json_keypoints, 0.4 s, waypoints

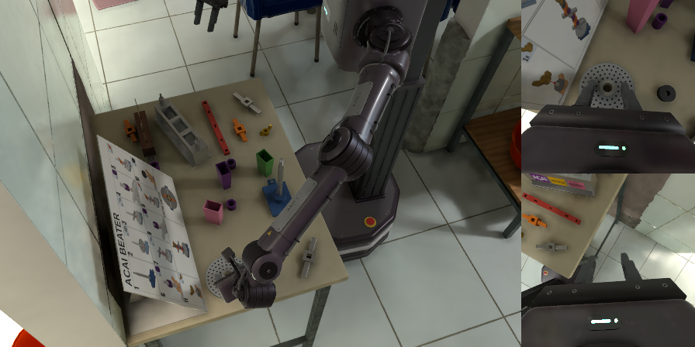R 460 -252 182, 32 27 -91, 64 -77 0, 46. L 531 529 36, 22 -60 -77, -94 -35 0, 47. Base. Camera 568 1048 1240, -12 -55 -83, -98 22 0
{"right": {"points": [420.8, -284.6, 290.7, 438.5, -226.9, 181.9, 481.0, -277.6, 182.0]}, "left": {"points": [504.3, 600.7, 128.1, 499.9, 517.0, 35.9, 562.3, 540.3, 35.9]}, "base": [0.0, 0.0, 0.000]}

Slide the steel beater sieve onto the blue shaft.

{"right": {"points": [420.6, -284.6, 290.8, 438.3, -226.9, 181.9, 480.8, -277.5, 182.0]}, "left": {"points": [504.5, 600.0, 114.0, 518.5, 523.1, 22.0, 543.4, 532.3, 21.9]}}
